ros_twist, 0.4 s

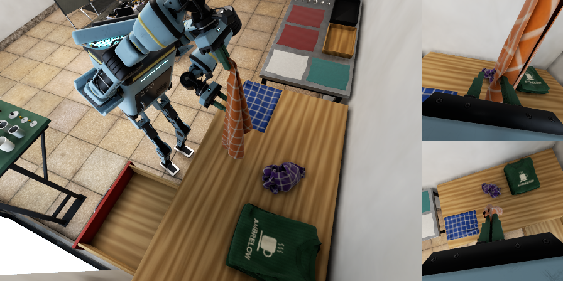R 572 6 1399, 49 6 -87, 18 -98 4, 2. L 546 59 1127, 95 13 -28, 14 -99 1, 37. Base. Camera 885 -434 1852, -35 37 -86, 78 62 -5

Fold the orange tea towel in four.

right_twist: {linear: {x: 0.000, y: 0.000, z: 0.000}, angular: {x: 0.00, y: 0.00, z: 0.00}}
right_gripper: {position: 0.000}
left_twist: {linear: {x: 0.023, y: 0.004, z: -0.002}, angular: {x: 0.00, y: 0.00, z: 0.00}}
left_gripper: {position: 0.037}
cmd_vel: {linear: {x: 0.000, y: 0.000}, angular: {z: 0.000}}
